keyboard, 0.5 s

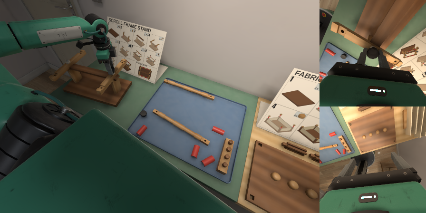R 500 262 62, 0 100 0, 80 0 -60, 110. L -246 469 590, 0 100 -1, -5 1 100, 34. Base. Head 37 53. Camera 650, 0 80 60, 100 0 0

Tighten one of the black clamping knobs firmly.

L> w1 e8 x10
